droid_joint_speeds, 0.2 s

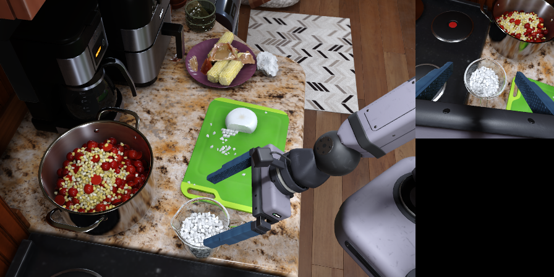R joints -63 -5 142 92 -7 96, 283 365 188, 41 55 -73, 80 -61 -1, 128. Torso joints 879. Camera -17 589 910, 49 -35 -80, -57 -82 0

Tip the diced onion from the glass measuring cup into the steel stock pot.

[-0.65, 0.08, -0.04, 0.91, -0.86, 0.11, 0.00, 0.000]
